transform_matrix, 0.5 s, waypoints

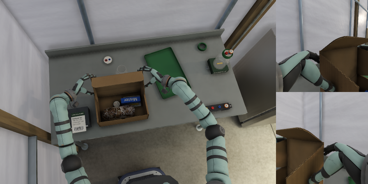R 676 -79 234, 10 80 -59, 93 13 34, 77, tips 12 -6 104, 18 84 105, 3 83 105. L 688 179 236, 3 -81 -59, -92 21 -33, 76, tips 11 6 104, 18 -84 105, 4 -83 105. Base. Camera 236 82 1283, 33 -11 -94, -22 -98 4
right matrix: -0.352 0.931 0.098 0.676 0.579 0.134 0.804 -0.079 0.736 0.340 -0.586 0.234; gripper: 0.077; thumb: 0.012 -0.006 0.104; index: 0.018 0.084 0.105; middle: 0.003 0.083 0.105
left matrix: -0.394 -0.919 0.027 0.688 -0.552 0.213 -0.806 0.179 0.735 -0.333 -0.591 0.236; gripper: 0.076; thumb: 0.011 0.006 0.104; index: 0.018 -0.084 0.105; middle: 0.004 -0.083 0.105
base: 0.000 0.000 0.000

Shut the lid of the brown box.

right matrix: -0.353 0.930 0.101 0.666 0.579 0.133 0.804 -0.077 0.735 0.343 -0.586 0.234; gripper: 0.075; thumb: 0.015 -0.003 0.105; middle: 0.003 0.084 0.105
left matrix: -0.400 -0.916 0.031 0.679 -0.550 0.213 -0.808 0.179 0.733 -0.340 -0.588 0.236; gripper: 0.075; thumb: 0.015 0.004 0.105; middle: 0.004 -0.084 0.105
